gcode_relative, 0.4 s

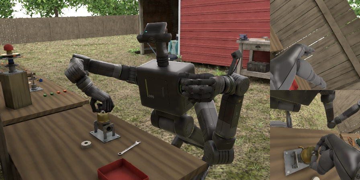R 445 -40 970, 0 -1 -100, -66 75 -1, 8, tips 18 31 106, 18 64 108, 6 43 74, -10 41 66, -22 39 60. L 450 396 1195, 65 -75 16, -76 -65 1, 96, tips 15 12 123, 21 -106 124, 4 -106 125, -13 -107 122, -28 -104 102. Base. Camera 1068 800 1378, -68 -68 -28, -70 71 -4

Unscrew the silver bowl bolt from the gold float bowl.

T1 G91 G1 X-0.4 Y-3.2 Z0.7 A-0.2 B-0.2 C-44.7 S8.0
T2 G91 G1 X-0.4 Y-0.2 Z0.2
